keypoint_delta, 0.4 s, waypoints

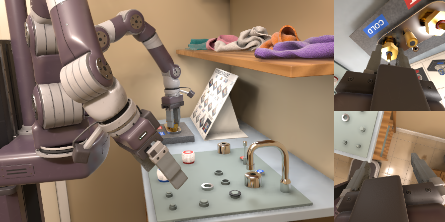R -21 237 578, 47 83 29, 53 -1 -85, 94. L 10 353 1379, 0 100 -1, 62 1 78, 35. Base. Camera 423, -1 21 98, 100 6 0

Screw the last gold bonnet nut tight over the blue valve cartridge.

R500500499499501501501500502 L499500500510500459492501540 B500500500
